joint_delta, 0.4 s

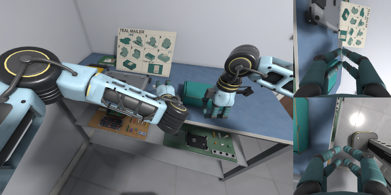R joints 96 64 -86 116 -83 98 53, 422 -249 1001, 0 0 -100, -100 0 0, 4, tips 18 -10 131, 19 10 131, -19 10 131, -19 -11 131. L joints 106 2 -109 107 35 -90 -67, 524 -66 1041, 93 0 -37, 37 0 93, 0, tips 18 5 131, 19 -6 131, -19 -5 131, -19 6 130. Torso joints 674. Base. Head 0 45. Camera 135 -2 1377, 71 0 -71, 0 -100 0

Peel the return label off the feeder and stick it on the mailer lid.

R497501498492499498491501t500500500i500500500m500501501r500500501 L497494500488501505496501t500489495i500518490m500515493r500486492 B511490485 E499500
